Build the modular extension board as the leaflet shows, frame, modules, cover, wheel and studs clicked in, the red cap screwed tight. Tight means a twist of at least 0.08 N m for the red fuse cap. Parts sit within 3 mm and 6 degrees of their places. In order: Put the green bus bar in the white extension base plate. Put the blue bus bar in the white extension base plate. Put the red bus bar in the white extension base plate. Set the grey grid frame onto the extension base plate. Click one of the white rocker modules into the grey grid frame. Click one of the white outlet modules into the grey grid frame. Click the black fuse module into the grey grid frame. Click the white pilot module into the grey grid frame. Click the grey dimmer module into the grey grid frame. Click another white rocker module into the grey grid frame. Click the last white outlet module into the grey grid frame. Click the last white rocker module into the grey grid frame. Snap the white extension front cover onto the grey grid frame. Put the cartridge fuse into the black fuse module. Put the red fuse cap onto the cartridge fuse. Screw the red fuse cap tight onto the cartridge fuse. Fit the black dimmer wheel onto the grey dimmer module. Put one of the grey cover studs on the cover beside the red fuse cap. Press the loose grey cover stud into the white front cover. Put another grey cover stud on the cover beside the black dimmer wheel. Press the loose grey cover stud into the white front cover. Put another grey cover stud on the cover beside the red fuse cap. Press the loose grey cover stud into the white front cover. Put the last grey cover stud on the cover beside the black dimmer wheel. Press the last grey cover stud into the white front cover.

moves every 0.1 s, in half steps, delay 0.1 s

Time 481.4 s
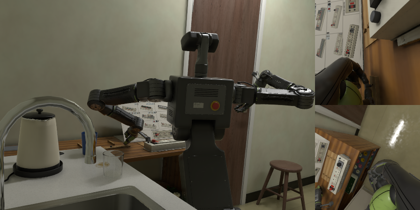C508 R621552703407534488527588540096t515488623i521606624m504606625r487607622l472604602e684535629 L458631717439577520470502404001t518466606i518443607m507456568r490459560l479460554e426555647

L500506500
hold
hold
Li500502500
Li500501500
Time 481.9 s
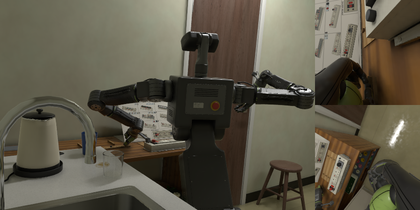C508 R621552703407534488527588540096t515488623i521606624m504606625r487607622l472604602e684535629 L458633717439577520470502404001t518466606i518443607m507456568r490459560l479460554e426555648

Lt500501500i500499500
Lt500504501i500497499
Lt500506501i499495499
Lt500506500i499493500m500500503r500500502l500500502
Lt500506501i499495501m500500505l501501503
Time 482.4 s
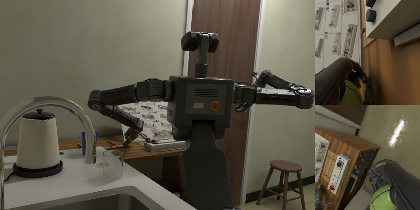C508 R621552703407534488527588540096t515488623i521606624m504606625r487607622l472604602e684535629 L458633717439577520470502404005t517469606i518440607m507456568r490459560l479460554e426555648

Lm500500505
Lt500501500m499500504r500500502l501501503
Lr500500502l500500502
L500498498r500500502
L500488498r500500502l500500501
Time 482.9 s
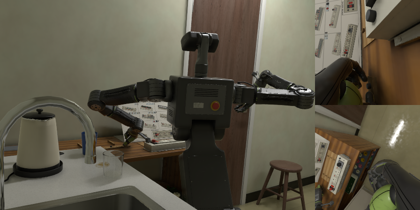C508 R621552703407534488527588540096t515488623i521606624m504606625r487607622l472604602e684535629 L458633717439577520470501404013t517473606i517435608m506456574r490459564l479461559e426555648

L498476500t500498500
L498472500r500501501
L498476500
L500486500
hold
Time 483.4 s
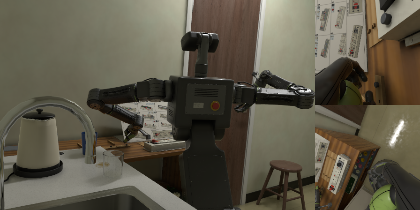C508 R621552703407534488527588540096t515488623i521606624m504606625r487607622l472604602e684535629 L458628717439577520470502404011t517472606i517435608m506456574r490460566l479461559e425553646

hold
L498490500497494486500
L498482500492486469500
L498484500489478453500
L498492500489472443500
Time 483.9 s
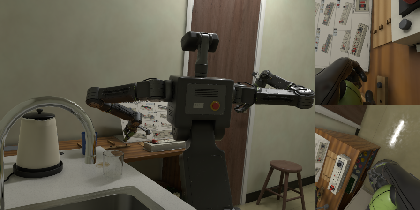C508 R621552703407534488527588540096t515488623i521606624m504606625r487607622l472604602e684535629 L459626717450586513478502403011t517472606i517435608m506456574r490460566l479461559e424551644

L496496499494470436500e489474463
L494500499497472438500
L496510499499478453500
L498518498500486469500
L500514498501494484500
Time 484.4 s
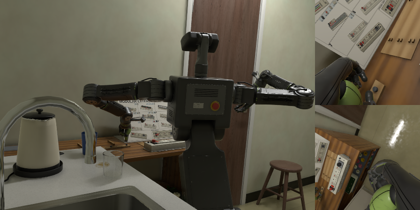C508 R621552702407534488527588540096t515488623i521606624m504606625r487607622l472604602e684535629 L460627716495600503503503400011t517472606i517435608m506456574r490460566l479461559e422546636

L498504500
L500500500500500500500
hold
L500502498
L500514498
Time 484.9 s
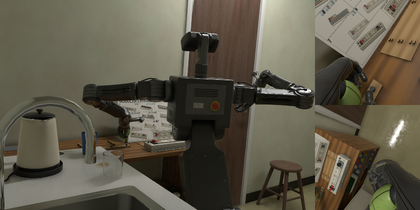C508 R621552703407534488527588540096t515488623i521606624m504606625r487607622l472604602e684535629 L460629716500600503505503400011t517472606i517435608m506456574r490460566l479461559e422547635

L500526500
L500528500
L500522500
L500510500
hold
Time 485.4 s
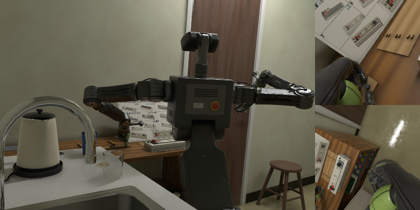C508 R621552703407534488527588540096t515488623i521606624m504606625r487607622l472604602e684535629 L460634716500600503504503400011t517472606i517435608m506456574r490460566l479461559e422549636

hold
hold
Lt501496501i501505500
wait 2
L498504500t500497500i500505500
Li500505500
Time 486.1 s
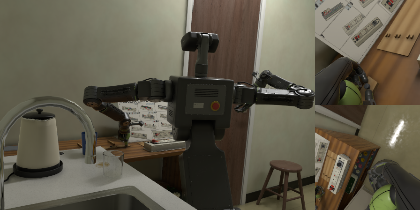C508 R621552702407534488527588540096t515488623i521606624m504606625r487607622l472604602e684535629 L460634716500600503505503400006t517469606i518439608m506456574r490460566l479461559e422549636

Lt500502500i500505500
Li500505500
Lt500499500i500501500
Lt500496499i500502498m500500498r500500498l500499498
Lt501495499i501502498m500500497r500500497l501500497
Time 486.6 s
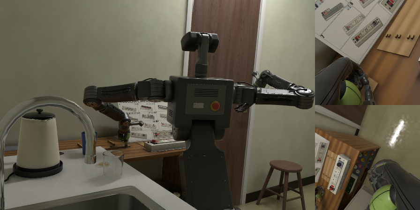C508 R621552703407534488527588540096t515488623i521606624m504606625r487607622l472604602e684535629 L460634717500600504504504400003t517469606i519444608m506456574r490460566l479461559e422549636

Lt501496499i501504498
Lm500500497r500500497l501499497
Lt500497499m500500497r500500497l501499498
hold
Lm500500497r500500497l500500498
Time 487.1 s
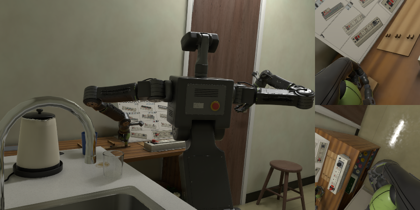C508 R621552702407534488527588540096t515488623i521606624m504606625r487607622l472604602e684535629 L460634716500600504504504400001t518466606i519443607m506456570r490460562l479460555e422549636

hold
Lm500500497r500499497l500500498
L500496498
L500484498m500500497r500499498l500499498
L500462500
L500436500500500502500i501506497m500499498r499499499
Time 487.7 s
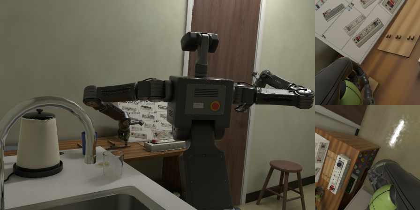C508 R621552703407534488527588539096t515488623i521606624m504606625r487607622l472604602e684535629 L460632716500600503505503400001t518466606i519443608m506456564r490459557l479460552e422549636

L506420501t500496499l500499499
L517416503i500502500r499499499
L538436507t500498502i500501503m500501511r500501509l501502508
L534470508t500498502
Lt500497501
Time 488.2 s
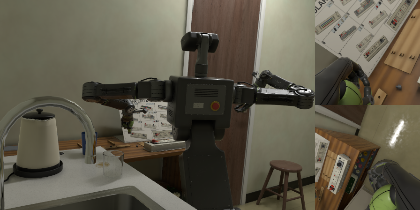C508 R621552702407534488527588540096t515488623i521606624m504606625r487607622l472604602e684535629 L465614717499600504505504400000t518462606i520449607m506457568r490459560l479460555e421543633

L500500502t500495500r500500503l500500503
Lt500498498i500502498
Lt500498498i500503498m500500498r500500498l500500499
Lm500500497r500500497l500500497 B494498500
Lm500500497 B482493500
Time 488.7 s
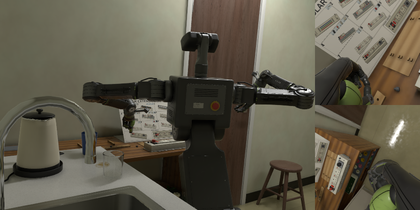C508 R621552702407534488527588539096t515488623i521606624m504606625r487607622l472604602e684535629 L466614718499600503505503400000t517460606i519449608m506457573r490460565l479461559e421544635

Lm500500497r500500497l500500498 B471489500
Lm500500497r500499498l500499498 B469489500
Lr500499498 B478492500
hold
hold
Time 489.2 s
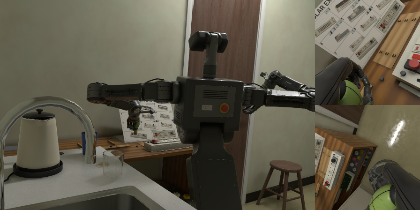C508 R629552689406533489526588540096t515488623i521606624m504606625r487607622l472604602e690536617 L474613704499600504505505400000t517461606i519449608m506456569r490459561l478460555e428544624

hold
hold
hold
hold
Li500501499
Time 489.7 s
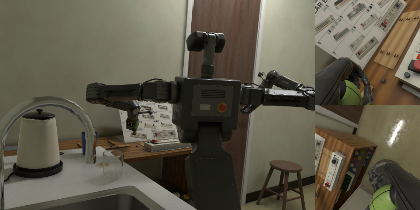C508 R627552692407534488527588539096t515488623i521606624m504606625r487607622l472604602e691535618 L473614707499600503505503400000t517461606i519449608m506456568r490459561l478460555e428544624

hold
hold
hold
L501494506498510513500t500499499i500500499
L504490511499522529500t500504500i499495500m500500502r500500502l501500501
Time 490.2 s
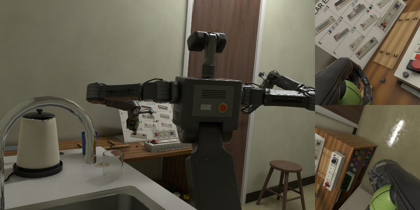C508 R628552692407534488527588539096t515488623i521606624m504606625r487607622l472604602e691535618 L473614707498600503504503400000t517461606i519449608m506456568r490459561l478460555e428544624

L506496519502534542500t500509501i499488501m500499503l500500502
L506508523506542552500t500511501i498486501m500499504
L506516523508546555500m500500502r500500502l500500502
L504524520512544553500t500504500m500500502r500500502l500500502
L501546516514536542500r500500502
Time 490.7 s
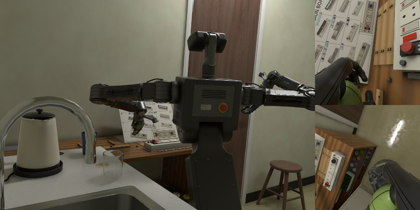C508 R628552692407534488527588539096t515488623i521606624m504606625r487607622l472604602e691535618 L473615713459590515468501405011t517471607i517434608m506456572r490459564l478460558e430546634

L502568510511524528500m500500502r500500502e513532526
L501568504507512515500r500501501l501501501
L500552500i500501500r500501501
L500528498
hold
